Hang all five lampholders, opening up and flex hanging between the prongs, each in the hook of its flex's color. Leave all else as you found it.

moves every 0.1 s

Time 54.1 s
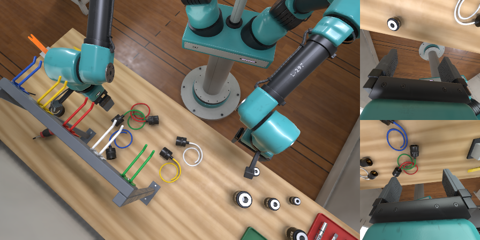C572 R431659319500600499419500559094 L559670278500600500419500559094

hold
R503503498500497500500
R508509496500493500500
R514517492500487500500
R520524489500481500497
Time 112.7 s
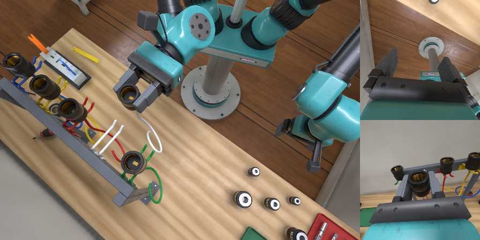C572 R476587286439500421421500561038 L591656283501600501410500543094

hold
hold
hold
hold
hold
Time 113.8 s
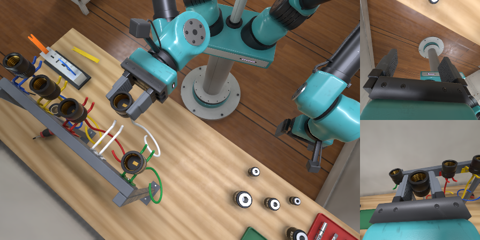C572 R473587282439500420420500561038 L591656283501600501410500543094

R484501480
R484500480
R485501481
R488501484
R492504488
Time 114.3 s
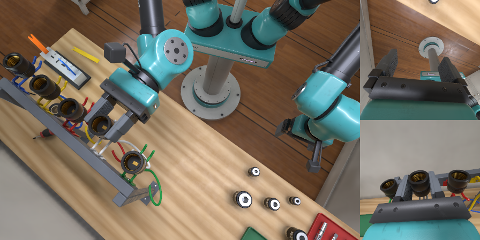C572 R464587270440500420420500560038 L591656283501600501410500543094

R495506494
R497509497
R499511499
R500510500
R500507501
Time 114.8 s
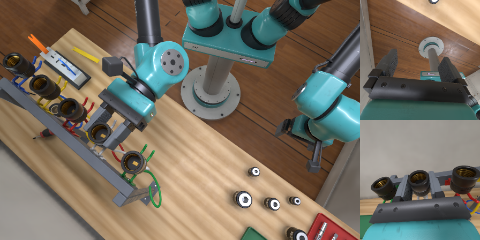C572 R463591268440500420420500560038 L591656283501600501410500543094

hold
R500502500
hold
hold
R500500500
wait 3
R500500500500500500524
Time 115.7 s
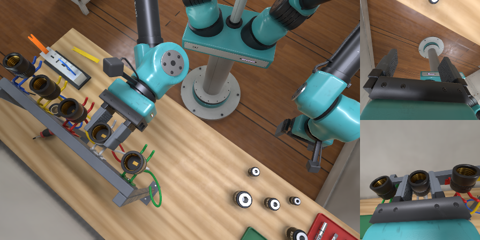C572 R463592269440500420420500560038 L591656283501600501410500543094

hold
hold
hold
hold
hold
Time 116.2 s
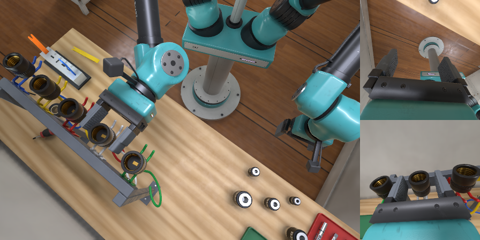C572 R463592269440500420420500560062 L591656283501600501410500543094

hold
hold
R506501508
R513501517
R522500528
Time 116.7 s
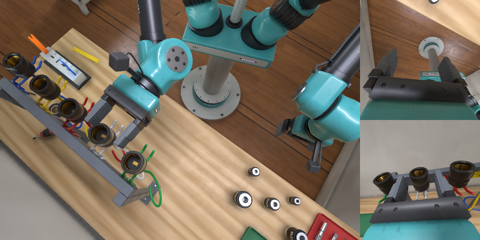C572 R466592272440500420420500560062 L591656283501600501410500543094

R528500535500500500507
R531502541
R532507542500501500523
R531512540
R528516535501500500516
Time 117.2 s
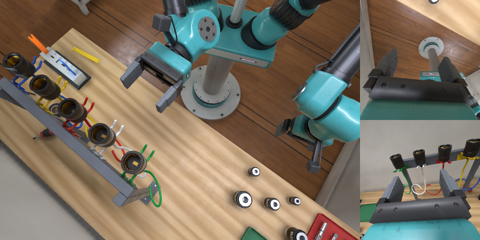C572 R482595294440500420420500560086 L591656283500600501410500543094

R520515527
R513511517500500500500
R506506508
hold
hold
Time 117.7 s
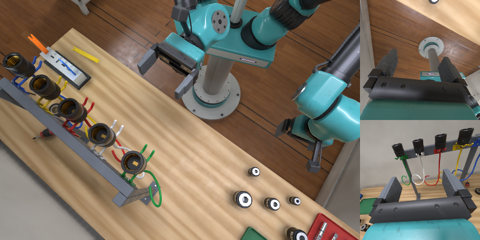C572 R489600303440500420420500560094 L591656283501600501410500543094

hold
hold
hold
hold
hold
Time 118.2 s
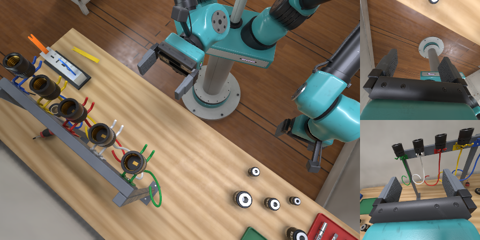C572 R489600302440500420420500560094 L591656283501600501410500543094

hold
hold
hold
hold
hold
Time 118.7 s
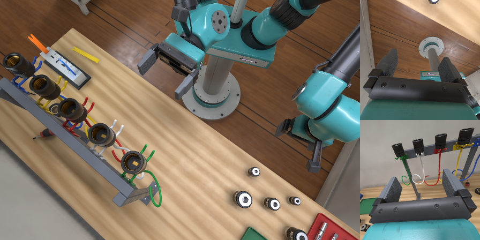C572 R489600302440500420420500560094 L591656283501600501410500543094

hold
hold
